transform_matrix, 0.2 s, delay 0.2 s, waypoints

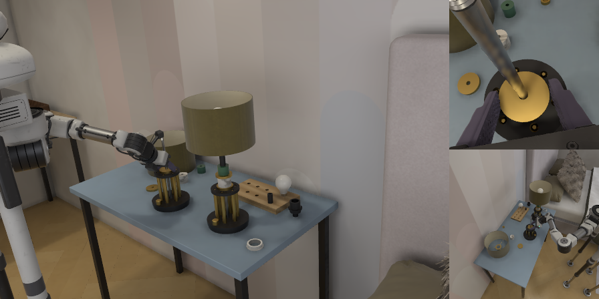R 746 67 158, 67 25 -70, 35 -94 0, 57. Base. Camera -189 -1216 802, 66 67 -35, 69 -72 -8
matrix: 0.657 0.347 0.670 0.746 0.245 -0.938 0.245 0.067 0.713 0.003 -0.701 0.158; gripper: 0.057
base: 0.000 0.000 0.000

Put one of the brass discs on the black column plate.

matrix: 0.663 0.347 0.664 0.721 0.241 -0.938 0.249 0.065 0.709 -0.005 -0.705 0.180; gripper: 0.068
